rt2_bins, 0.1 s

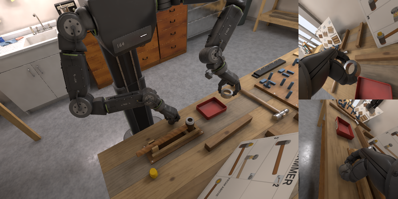R 328 24 30, 0 0 -100, 72 70 0, 28, tips 12 19 105, 20 58 105, 6 61 106, -8 36 47, -18 35 43. L 461 255 168, 0 0 -100, -81 -58 0, 41, tips 13 -11 105, 20 -65 105, 5 -63 106, -9 -36 47, -18 -35 43. Base. Camera 738 -272 688, -65 31 -70, 55 82 -15

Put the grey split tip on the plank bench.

0 128 128 129 128 128 128 132 129 122 127 128 132 128 128 133 127 128 128 128 128 128 130 128 128 128 128 128 128 172 128 128 128 128 128 128 128 128 128 128 128 128 128 128 128 128 128 128
